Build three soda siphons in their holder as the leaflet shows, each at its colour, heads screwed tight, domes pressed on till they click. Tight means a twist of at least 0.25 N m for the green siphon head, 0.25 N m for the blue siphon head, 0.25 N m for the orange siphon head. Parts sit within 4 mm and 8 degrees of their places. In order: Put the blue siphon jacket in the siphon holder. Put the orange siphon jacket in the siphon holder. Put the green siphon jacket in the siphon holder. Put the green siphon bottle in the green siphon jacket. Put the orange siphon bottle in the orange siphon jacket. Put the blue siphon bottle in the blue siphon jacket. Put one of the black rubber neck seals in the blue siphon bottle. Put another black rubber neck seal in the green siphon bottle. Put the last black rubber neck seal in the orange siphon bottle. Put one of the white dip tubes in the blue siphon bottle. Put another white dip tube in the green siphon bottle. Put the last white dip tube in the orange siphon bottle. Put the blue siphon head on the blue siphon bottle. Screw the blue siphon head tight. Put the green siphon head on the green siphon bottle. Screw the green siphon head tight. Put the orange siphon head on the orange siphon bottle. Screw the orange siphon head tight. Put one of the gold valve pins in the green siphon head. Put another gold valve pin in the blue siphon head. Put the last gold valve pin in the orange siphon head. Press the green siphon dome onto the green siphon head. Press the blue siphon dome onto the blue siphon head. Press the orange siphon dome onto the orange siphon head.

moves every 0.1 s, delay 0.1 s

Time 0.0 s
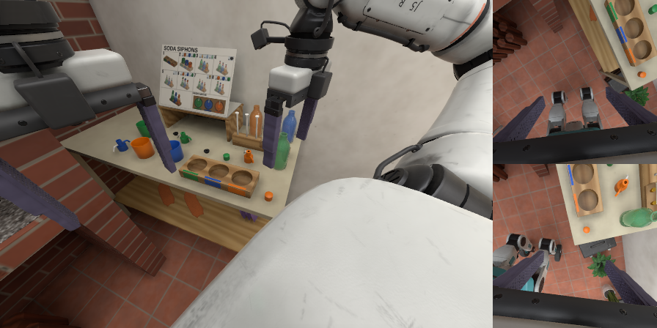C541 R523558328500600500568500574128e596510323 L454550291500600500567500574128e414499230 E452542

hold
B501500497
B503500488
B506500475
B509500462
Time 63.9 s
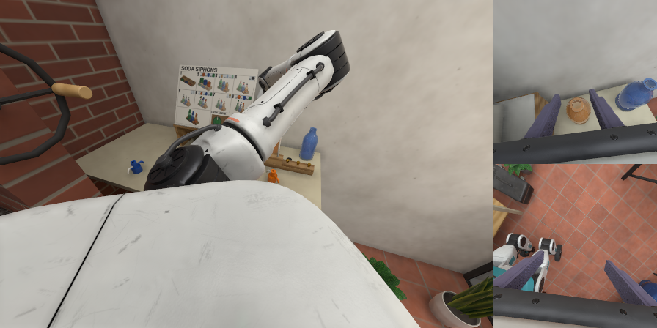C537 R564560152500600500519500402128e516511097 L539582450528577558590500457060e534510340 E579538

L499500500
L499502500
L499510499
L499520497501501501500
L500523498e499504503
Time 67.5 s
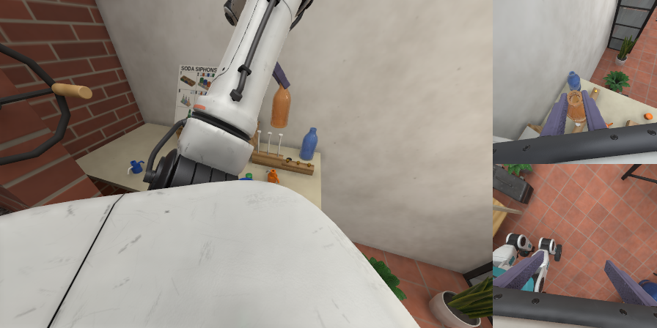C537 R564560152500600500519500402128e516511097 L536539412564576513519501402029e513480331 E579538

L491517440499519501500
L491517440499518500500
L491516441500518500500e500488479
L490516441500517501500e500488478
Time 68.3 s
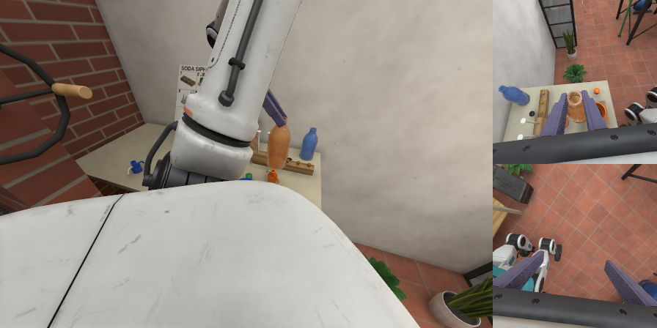C537 R564560152500600500519500402128e516511097 L527553361561576480468501405029e514470312 E579538

L493527465499511501500
L496526480499508501500
L499520491499505500500
L499511497
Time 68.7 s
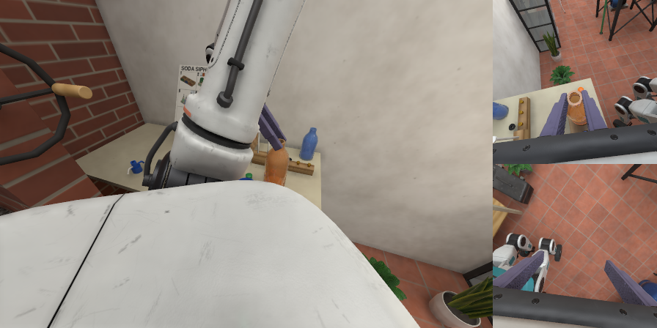C537 R564560152500600500519500402128e516511097 L525562351558577472457500410029e515471312 E579538

hold
L500500500
hold
L500501500
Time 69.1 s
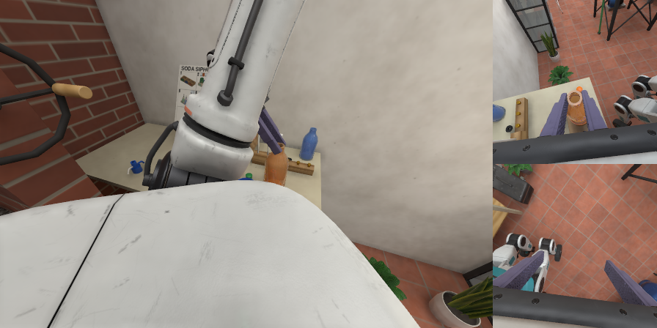C537 R564560152500600500519500402128e516511097 L525564351558576472456500410029e515472314 E579538

L501508500501500501500
L501515501
L501515501
L500513500
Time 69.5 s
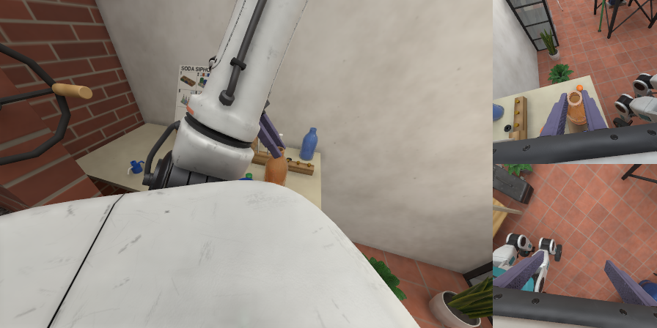C537 R564560152500600500519500402128e516511097 L525569351557577472456500410029e516473316 E579538

L500513500e498502508
L500517500e497504511
L500527500e498508517
L500535500
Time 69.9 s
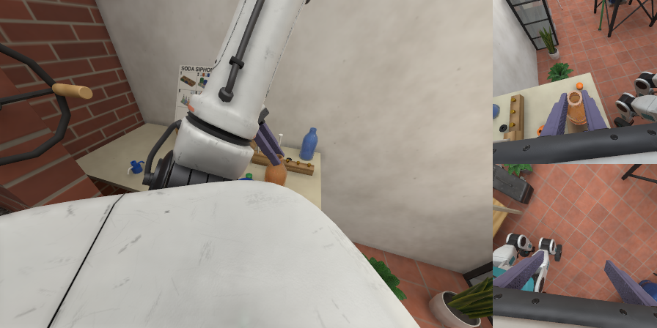C537 R564560152500600500519500402128e516511097 L525576351557577472456501410029e515474319 E579538

L499531500
L499521500
L499510500
L500503500
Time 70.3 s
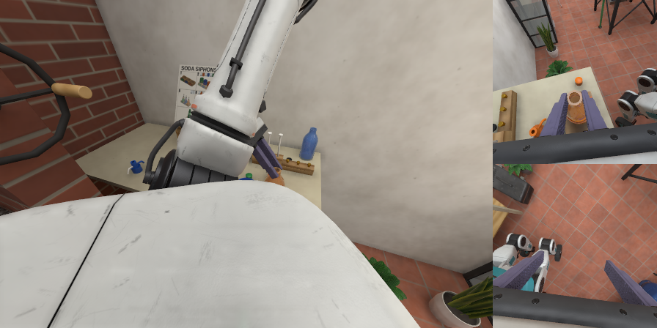C537 R564560152500600500519500402128e516511097 L525588351557577472456500410029e515479328 E579538

hold
hold
L500500500
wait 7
L500500500500500500515
hold
hold
hold
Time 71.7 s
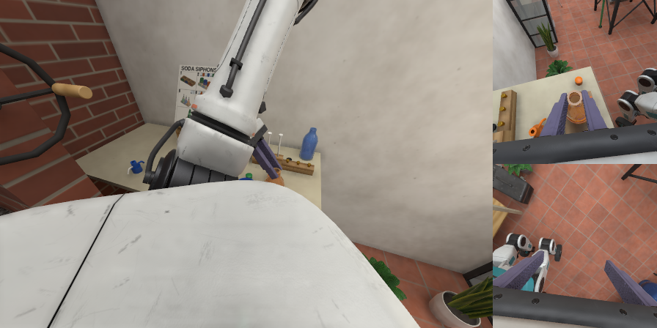C537 R564560152500600500519500402128e516511097 L525588351558577472456500410030e515480329 E579538

hold
hold
L500498500
L500490500
L501481501
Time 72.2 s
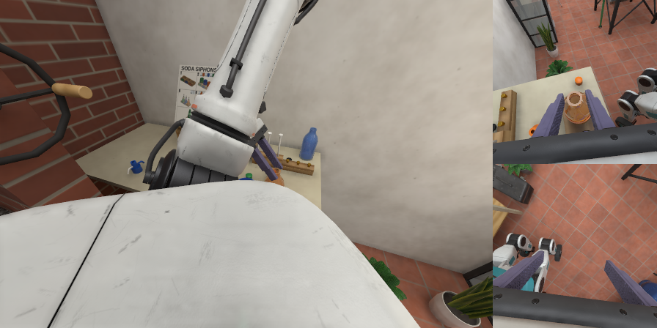C537 R564560152500600500519500402128e516511097 L525588351557577472456500410044e515479328 E579538

L503474504501497500500
L507473510500494500515
L516482521500491500500
L524494533500489500500
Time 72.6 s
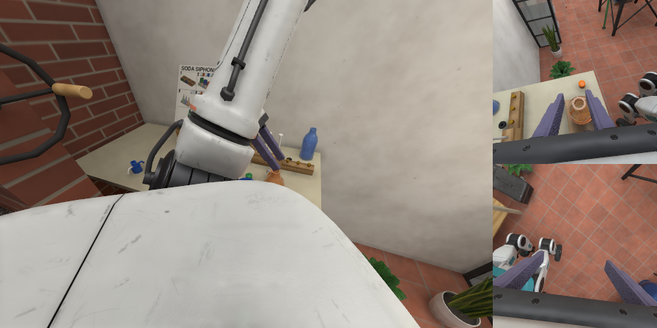C537 R564560152500600500519500402128e516511097 L527577353559577476461501408044e516476321 E579538

L530500542499487500500
L532502547500485499500e507511511
L534503549501483499500e508511510
L534502550500481499500e511512508
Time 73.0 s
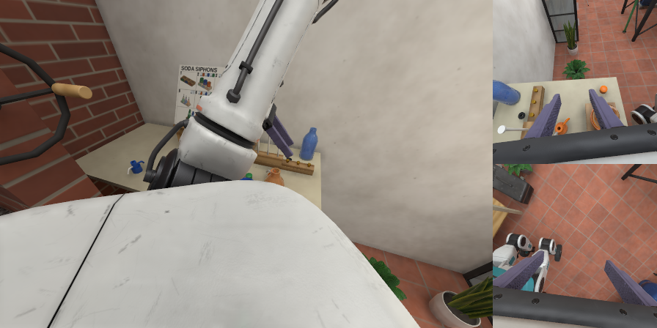C537 R564560152500600500519500402128e516511097 L539576370562577487479500402059e520479323 E579538

L534502551500480500500e513514507
L533503550501480500500
L533503550501480499500
L533503550501480499500
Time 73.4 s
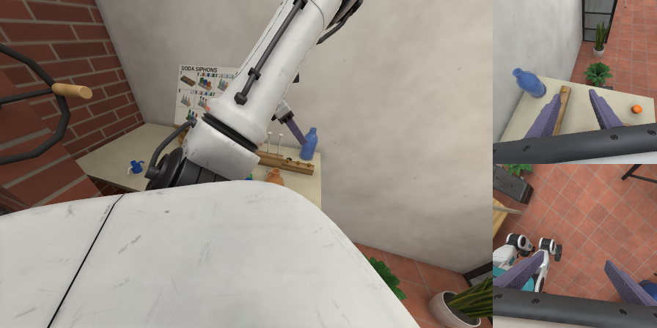C537 R564560152500600500519500402128e516511097 L554577392563577504507500400059e526486327 E579538

L532503551501481500500
L532502550501482500500
L532502550501483500500
L531503548501484499500
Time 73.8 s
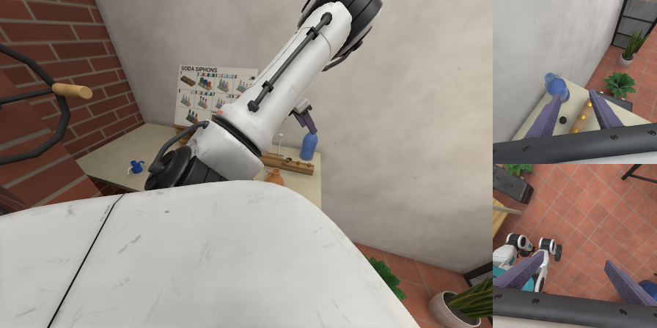C537 R564560152500600500519500402128e516511097 L569578414560577521535499406059e533496331 E579538

L527503542501487499500
L521503534501490500500
L512507522502493500500
L506510512502495499500
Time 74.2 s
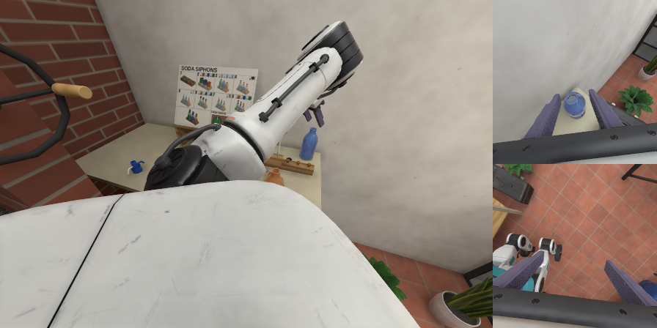C537 R564560152500600500519500402128e516511097 L581579432554578532552499414059e536509337 E579538

L502507505501497499500
hold
hold
hold
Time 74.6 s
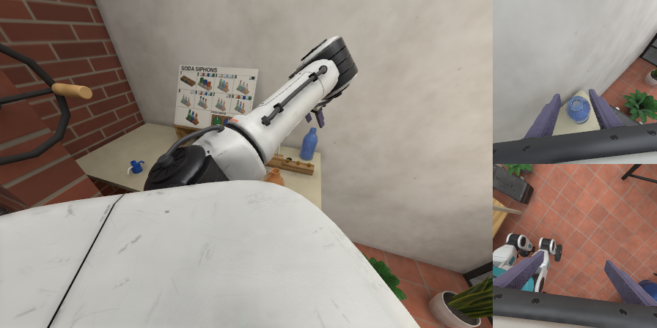C537 R564560152500600500519500402128e516511097 L583582435553577536556500417059e537512338 E579538

L500510500
L500519500
L499523500
L499519500
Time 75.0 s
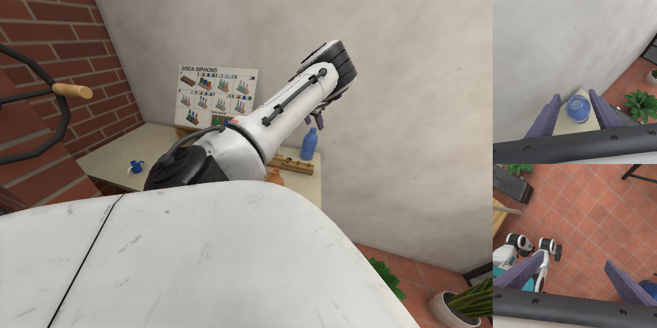C537 R564560152500600500519500402128e516511097 L583587435553577536556500417059e537514339 E579538

L499511500
L500503500
hold
L500500500500500500460
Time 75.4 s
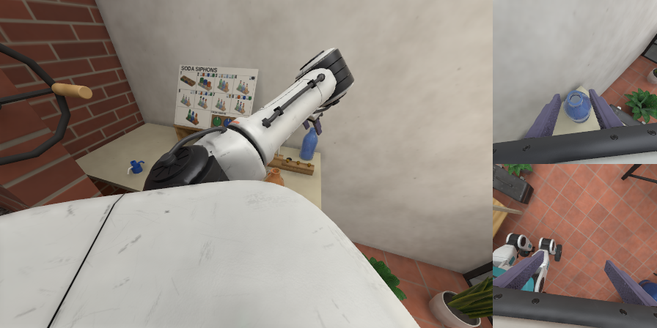C537 R564560152500600500519500402128e516511097 L582592435553577536556500417059e537517340 E579538

L500500500500500500460
L500500500500500500460
hold
L500500500500500500474
hold
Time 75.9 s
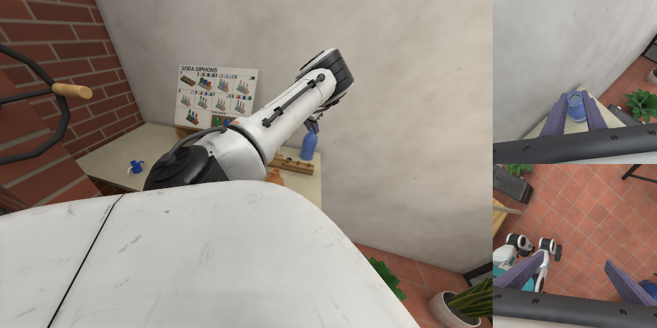C537 R564560152500600500519500402128e516511097 L582592435553577536556500417030e537517340 E579538

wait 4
L500490500500501500500
L500478499500502500500
L501462499500505500500
L501452498500507500500
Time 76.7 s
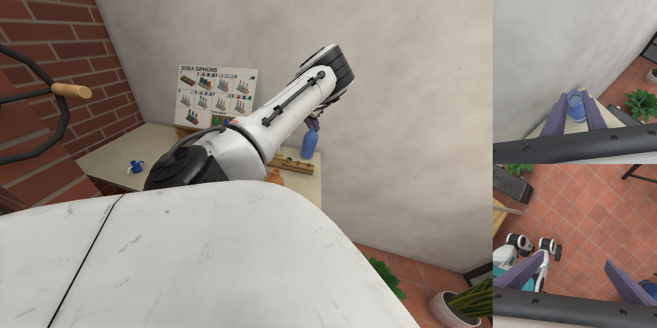C537 R564560152500600500519500402128e516511097 L582585434554577534554500416030e536513339 E579538

L500445498500509499500
L498443496501511499500
L490446488501514500500
L481452480500516500500
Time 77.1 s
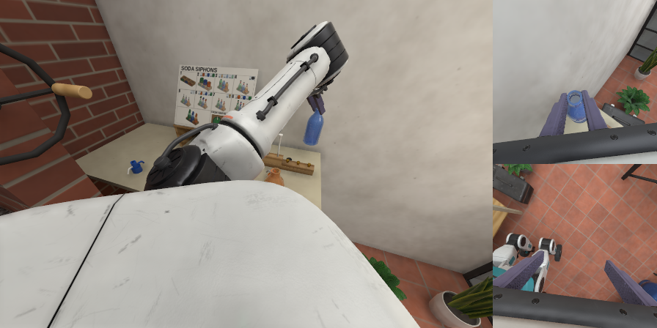C537 R564560152500600500519500402128e516511097 L582564433558577527543500410030e531507341 E579538

L470465471500517499500
L462478464500517499500e482466487
L458487460500517500500e483468485
L456493458500516501500e484472486
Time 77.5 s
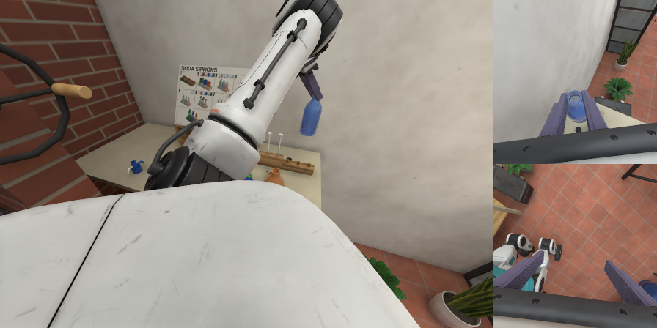C537 R564560152500600500519500402128e516511097 L570548421563576513519500402030e523493338 E579538

L456497458499516500500
L456497458499516500500
L456496459500516501500
L456496459500516501500
